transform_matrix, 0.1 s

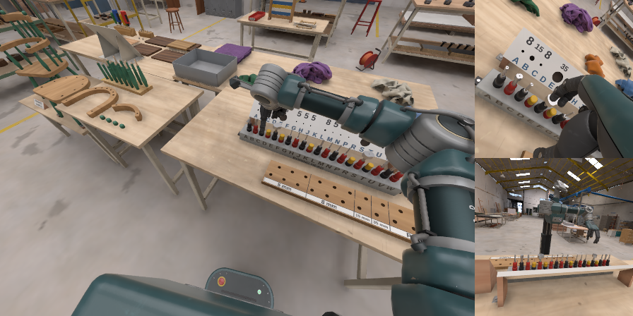R 615 11 209, 1 0 -100, 97 -26 0, 70, tips 15 4 125, 24 89 125, 7 90 125, -10 40 66, -21 39 60. Base. Camera 128 14 610, 59 13 -79, 22 -98 0
matrix: 0.261 0.965 0.005 0.615 0.965 -0.261 0.004 0.011 0.005 0.004 -1.000 0.209; gripper: 0.070; thumb: 0.015 0.004 0.125; index: 0.024 0.089 0.125; middle: 0.007 0.090 0.125; ring: -0.010 0.040 0.066; little: -0.021 0.039 0.060
base: 0.000 0.000 0.000

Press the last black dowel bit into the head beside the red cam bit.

done
